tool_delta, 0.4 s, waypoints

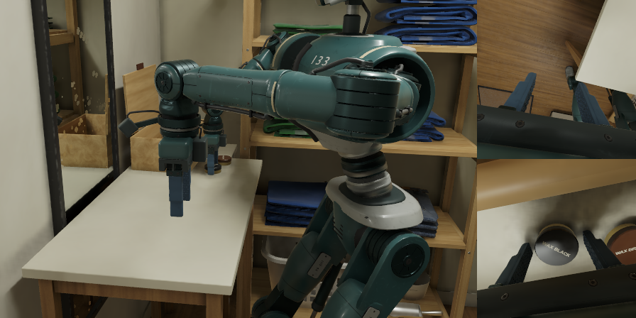R -75 526 1580, 1 100 0, 11 0 99, 76. L -92 325 787, 0 100 1, 8 -1 100, 60. Base. Camera 542, 1 30 95, 100 -2 0

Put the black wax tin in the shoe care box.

R500500500500500500490 L500500500500500501500 B500500499
